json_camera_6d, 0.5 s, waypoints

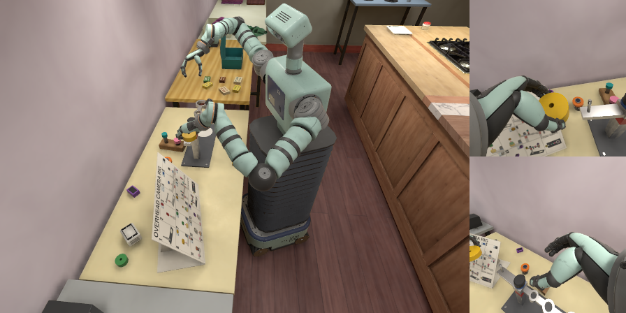R -195 -381 1160, 3 99 16, -100 3 -2, 55, tips 13 6 104, 17 73 106, 4 73 106. L -192 -94 1052, -14 30 95, 95 -22 21, 53, tips 13 -7 104, 18 -73 105, 3 -72 105. Base. Camera 1762, -1 -71 -70
{"right": {"position": [-0.195, -0.381, 1.160], "rotation": [0.020, 0.164, -0.986, -0.999, 0.029, -0.015], "gripper": 0.055, "thumb": [0.013, 0.006, 0.104], "index": [0.017, 0.073, 0.106], "middle": [0.004, 0.073, 0.106]}, "left": {"position": [-0.192, -0.094, 1.052], "rotation": [-0.270, -0.929, 0.252, 0.953, -0.221, 0.208], "gripper": 0.053, "thumb": [0.013, -0.007, 0.104], "index": [0.018, -0.073, 0.105], "middle": [0.003, -0.072, 0.105]}, "base": [0.000, 0.000, 0.000]}

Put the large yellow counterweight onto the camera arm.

{"right": {"position": [-0.195, -0.382, 1.161], "rotation": [0.020, 0.163, -0.986, -0.999, 0.029, -0.016], "gripper": 0.055, "thumb": [0.013, 0.005, 0.105], "index": [0.017, 0.073, 0.106], "middle": [0.004, 0.073, 0.106]}, "left": {"position": [-0.223, -0.150, 1.122], "rotation": [-0.147, -0.953, 0.265, 0.987, -0.122, 0.106], "gripper": 0.038, "thumb": [0.014, -0.026, 0.102], "index": [0.017, -0.060, 0.104], "middle": [0.004, -0.066, 0.104]}, "base": [0.000, 0.000, 0.000]}
